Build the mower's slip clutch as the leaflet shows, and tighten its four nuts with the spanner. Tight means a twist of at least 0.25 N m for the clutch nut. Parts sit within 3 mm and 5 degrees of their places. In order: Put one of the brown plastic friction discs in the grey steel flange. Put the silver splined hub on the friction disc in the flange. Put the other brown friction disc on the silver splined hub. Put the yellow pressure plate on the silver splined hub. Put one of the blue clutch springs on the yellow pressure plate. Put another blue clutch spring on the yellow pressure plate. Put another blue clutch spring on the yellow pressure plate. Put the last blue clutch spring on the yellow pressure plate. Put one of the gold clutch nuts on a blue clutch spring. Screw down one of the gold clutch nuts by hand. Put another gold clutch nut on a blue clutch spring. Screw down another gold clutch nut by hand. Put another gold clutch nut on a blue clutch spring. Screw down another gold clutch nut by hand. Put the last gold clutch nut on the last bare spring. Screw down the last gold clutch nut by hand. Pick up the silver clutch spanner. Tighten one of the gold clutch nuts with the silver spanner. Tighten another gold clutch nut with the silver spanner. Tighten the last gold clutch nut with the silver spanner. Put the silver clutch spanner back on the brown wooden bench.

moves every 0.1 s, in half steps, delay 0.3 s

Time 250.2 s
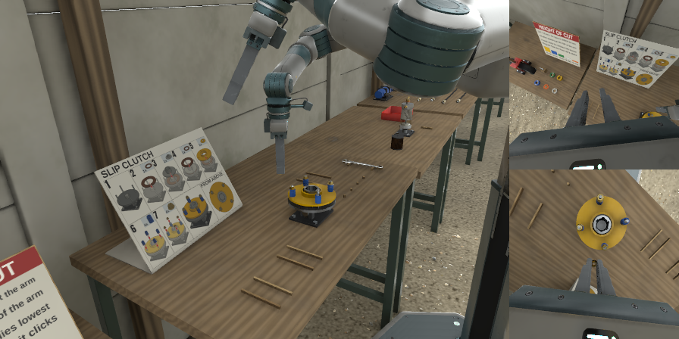C523 R514620524500600500491500400012e552531597 L484544445452588503508500600028e552514371

hold
R503500504
hold
hold
R503498504
hold
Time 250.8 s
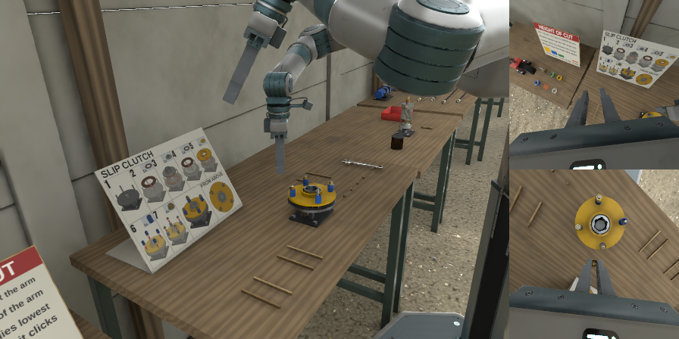C523 R514620524500600500491500400012e552531597 L484544445452588503508500600028e552514371

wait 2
B500502498
B498509492
B496520483
B494530473
B493540465
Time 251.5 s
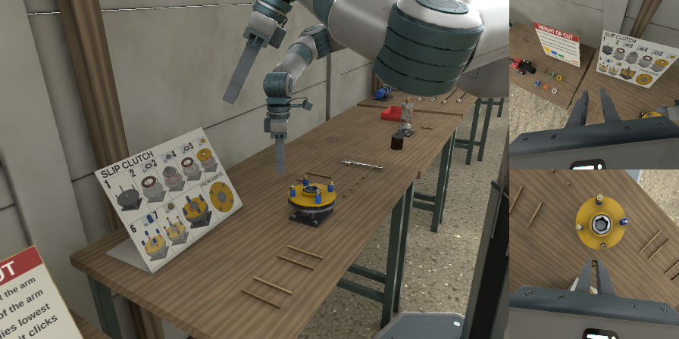C523 R514621525500600500490500401012e553531597 L484544446452588504508501600028e551514370

B491548458
B490556452
B490561446
B490564443
B489566441
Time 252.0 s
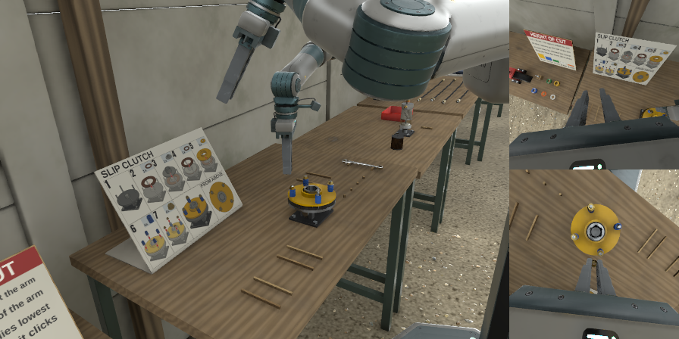C523 R521620521500600500477500403012e569531588 L481544447453588510522500598028e537514364

B489567440
B490566441
B490563444
B490558449
B491552454
